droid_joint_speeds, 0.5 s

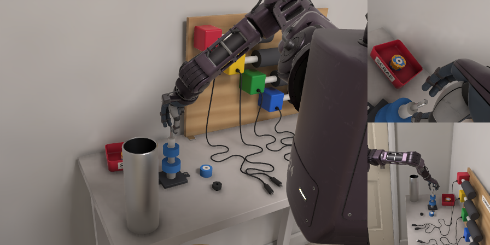R joints 32 103 -70 115 36 -50 105, 319 -521 180, 0 0 -100, 54 -84 0, 33, tips 13 17 105, 20 63 105, 5 63 105, -9 36 47, -19 35 44. Torso joints 853. Base. Camera 255 379 642, 3 -89 -45, -100 -4 2

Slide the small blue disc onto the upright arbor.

[0.01, 0.06, -0.57, -0.08, -0.61, 0.38, 0.54, 0.36, 0.000, -0.003, 0.000, 0.000, 0.003, 0.000, 0.002, 0.002, 0.001, 0.001, -0.003, 0.010, 0.000, -0.002, 0.005, 0.000, 0.000, 0.000, 0.000]
